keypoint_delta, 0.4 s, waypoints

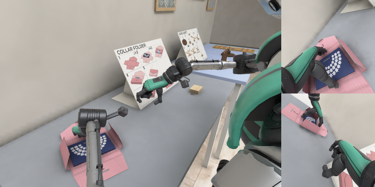R 35 388 665, -22 97 11, -97 -20 -14, 37, tips 15 11 113, 15 83 114, 6 44 74, -10 41 66, -22 39 60. L -175 455 475, -3 100 3, 54 4 -84, 96, tips 15 18 120, 21 -111 121, 4 -112 122, -13 -113 118, -28 -110 99. Base. Camera 1289, 0 46 89, 100 -1 0

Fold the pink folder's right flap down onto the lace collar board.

R500500500503502502495500500t501500500i499500501m500500501r500500500l501499500 L502500498499500499501500501t500500500i500500500m500500500r500501500l500500500 B500500500
